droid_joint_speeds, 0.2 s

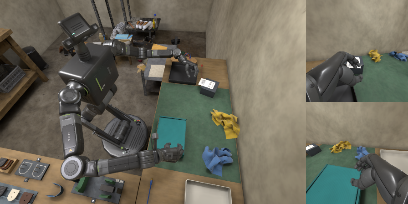R joints 64 55 -66 88 95 -39 29, 570 -204 165, -4 65 -76, 100 8 2, 32, tips 15 21 124, 21 68 125, 4 68 126, -12 68 122, -27 70 109. L joints 18 48 -1 76 103 -45 -16, 556 397 120, 33 -69 -64, -93 -14 -34, 26, tips 15 -26 124, 24 -67 125, 6 -68 125, -10 -40 66, -21 -39 60. Torso joints 315. Base. Camera 596 -494 981, -24 53 -81, 94 34 -5

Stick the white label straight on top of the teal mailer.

[0.07, -0.09, 0.02, -0.20, 0.04, -0.15, -0.04, 0.76, 0.000, 0.016, 0.000, 0.000, -0.016, 0.000, 0.000, -0.019, 0.000, 0.000, -0.016, 0.000, 0.000, -0.016, 0.000, -0.10, -0.52, 0.68, -0.24, 0.44, -0.24, -2.10, 0.73, 0.000, 0.000, 0.000, 0.000, 0.000, 0.000, 0.000, 0.000, 0.000, 0.000, 0.000, 0.000, 0.000, 0.000, 0.000, 0.000, 0.000, 0.000, 0.00]
